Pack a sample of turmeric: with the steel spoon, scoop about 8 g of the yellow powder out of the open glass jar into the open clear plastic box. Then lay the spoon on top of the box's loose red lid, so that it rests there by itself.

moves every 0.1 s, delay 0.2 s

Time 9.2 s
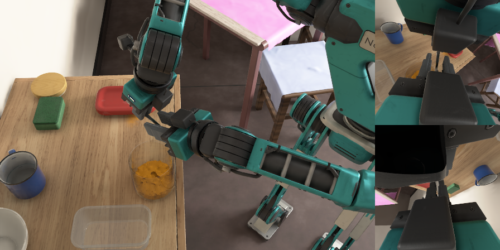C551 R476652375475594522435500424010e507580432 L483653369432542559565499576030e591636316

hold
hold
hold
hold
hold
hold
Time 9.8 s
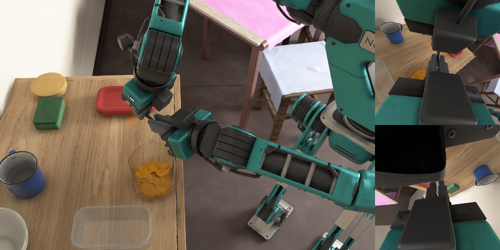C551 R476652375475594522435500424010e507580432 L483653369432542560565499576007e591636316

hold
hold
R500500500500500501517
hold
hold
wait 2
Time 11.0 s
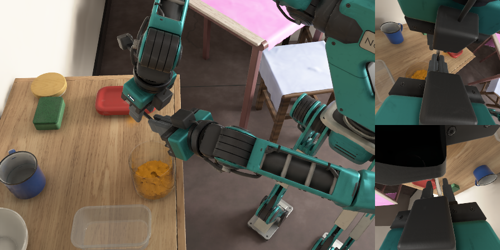C551 R476652375476595521435500424027e507580432 L483653369432542559565499576006e591636316

R495496504489500488500
R495496504489500487500
R494496504489500487500
R494496505488500487500
R495496505488500486500
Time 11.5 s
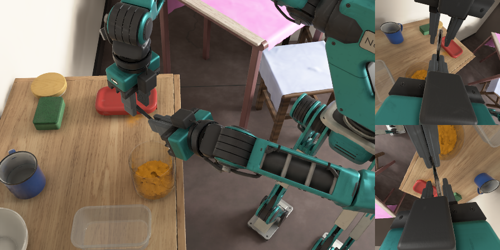C551 R473650378497600503435500424027e505586442 L483653369432542559565499576006e591636316

R495496505489500486500
R495496504489500487500
R495495504489500488500
R496496504490500489500
R497497503493500492500
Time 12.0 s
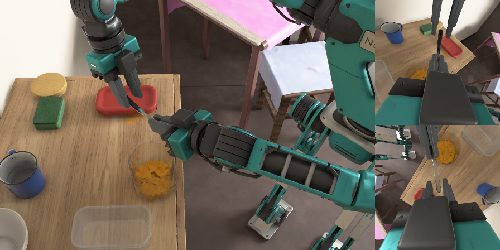C551 R470647380522596481435500424027e502594449 L483653369432542559565499576006e591636316

R498498501496500495500
L500500500
hold
hold
R500501500500500500473
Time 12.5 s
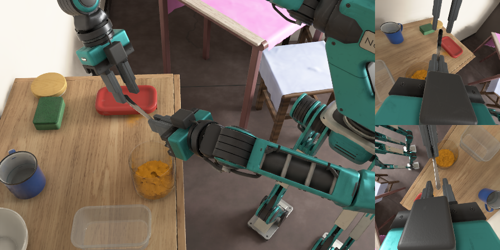C551 R469646381532590472435500424027e501597451 L483653369432542559565499576006e591636316

hold
hold
hold
hold
hold
hold
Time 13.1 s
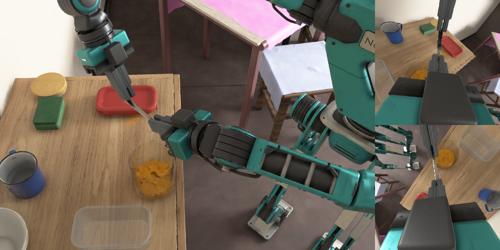C551 R469646381533590472435500424000e501597451 L483654369432543559565499576006e591636316

hold
R500500500501500500527
hold
hold
hold
hold
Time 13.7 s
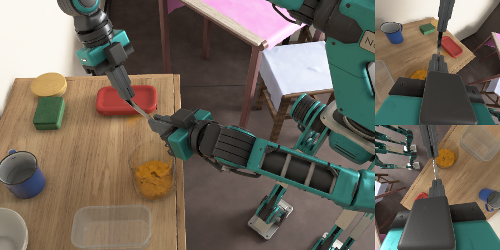C551 R469646381533591473435501424005e501597450 L483653369432543559565499576006e591636316

hold
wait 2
R501501500
R502504499
R502508498
R503512497
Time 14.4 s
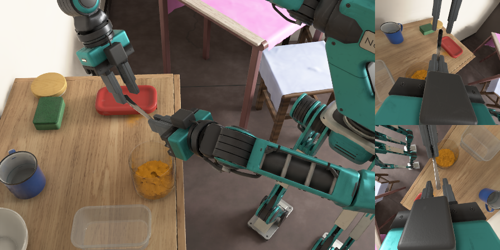C551 R469646381533591473435501424027e501597450 L483653369432542559565499576006e591636316

R504511497
R503508497
R502505498501500500500
hold
R500501500
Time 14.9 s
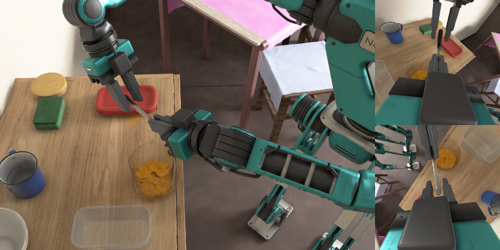C551 R471651380533591473435501424027e501598451 L483653369432542559565499576006e591636316

R500500501500500500473
R500500500
hold
hold
hold
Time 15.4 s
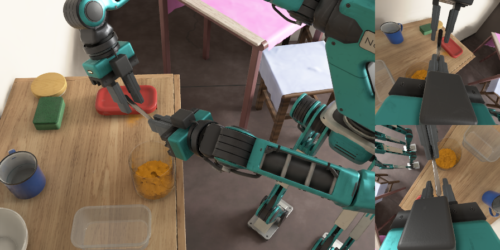C551 R471652380533591474435501424025e501598450 L483653369432542559565499576006e591636316

hold
hold
hold
L500500500500500500520
hold
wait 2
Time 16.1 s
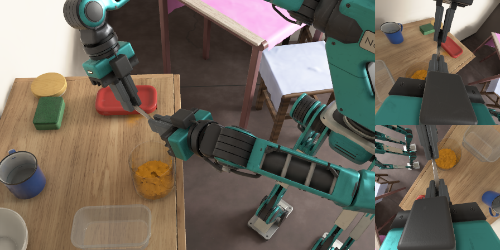C551 R471652379532591474435501424012e501598450 L483653369432542559565499576006e591636316

hold
hold
L502499498
L506496495e506494490
R500499501500502500500 L514492490500499500500e511492481
